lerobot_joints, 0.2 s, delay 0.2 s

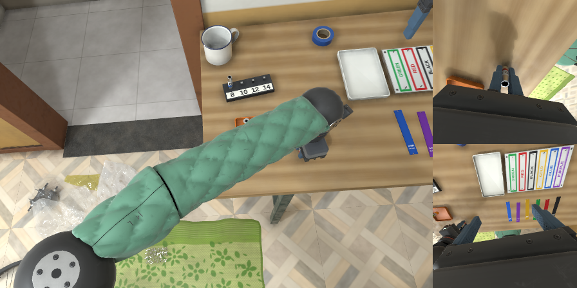R joints 102 34 -89 86 -81 98 -127, 868 -142 250, 0 0 -100, 0 -100 0, 110. L joints 102 40 -111 108 94 -75 -22, 742 140 23, 0 0 -100, -100 -4 0, 13. Torso joints 592. Camera 473 342 779, 40 1 -92, -17 -98 -8
{"right_j1.pos": 101.9, "right_j2.pos": 34.1, "right_j3.pos": -88.8, "right_j4.pos": 86.4, "right_j5.pos": -81.0, "right_j6.pos": 98.2, "right_j7.pos": -126.9, "right_grip.pos": 100, "left_j1.pos": 101.6, "left_j2.pos": 40.2, "left_j3.pos": -110.5, "left_j4.pos": 108.3, "left_j5.pos": 93.8, "left_j6.pos": -74.9, "left_j7.pos": -21.8, "left_grip.pos": 12, "t1.pos": 591.8}

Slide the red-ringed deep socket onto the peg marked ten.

{"right_j1.pos": 101.9, "right_j2.pos": 34.1, "right_j3.pos": -88.8, "right_j4.pos": 86.4, "right_j5.pos": -81.0, "right_j6.pos": 98.2, "right_j7.pos": -126.9, "right_grip.pos": 100, "left_j1.pos": 104.6, "left_j2.pos": 40.4, "left_j3.pos": -108.9, "left_j4.pos": 105.0, "left_j5.pos": 98.0, "left_j6.pos": -78.1, "left_j7.pos": -21.7, "left_grip.pos": 0, "t1.pos": 591.9}
